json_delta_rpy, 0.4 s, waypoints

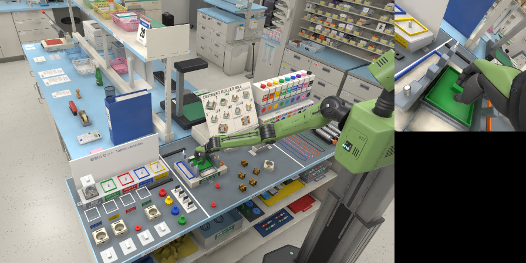R 469 -609 66, -1 2 -100, 21 -98 -2, 22, tips 15 28 125, 23 65 126, 7 65 125, -10 41 64. Base. Camera 1062 528 1209, -36 -73 -58, -91 41 5

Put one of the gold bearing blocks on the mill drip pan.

{"arm": {"position": {"x": 0.1, "y": -0.3, "z": 5.9}, "rotation": {"roll": -0.2, "pitch": 0.1, "yaw": -0.1}, "grip": 0.24, "thumb": {"thumb_x": 0.0, "thumb_y": 0.1, "thumb_z": 0.0}, "index": {"index_x": 0.0, "index_y": 0.1, "index_z": 0.0}, "middle": {"middle_x": 0.0, "middle_y": 0.1, "middle_z": 0.0}, "ring": {"ring_x": 0.0, "ring_y": -0.4, "ring_z": 1.5}}, "base": {"forward": -0.1, "left": 0.0, "turn_left": 0.0}}
